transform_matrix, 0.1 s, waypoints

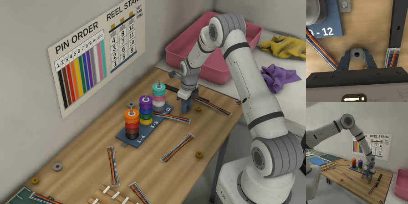R 44 -575 793, 0 0 -100, -81 -59 0, 34. Base. Camera 627 495 1896, -27 -70 -66, -93 36 1
matrix: 0.589 -0.808 0.002 0.044 -0.808 -0.589 0.000 -0.575 0.001 -0.001 -1.000 0.793; gripper: 0.034
base: 0.000 0.000 0.000

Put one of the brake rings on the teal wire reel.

matrix: 0.589 -0.808 0.003 0.046 -0.808 -0.589 -0.002 -0.576 0.003 -0.001 -1.000 0.824; gripper: 0.026
base: 0.001 0.000 0.000
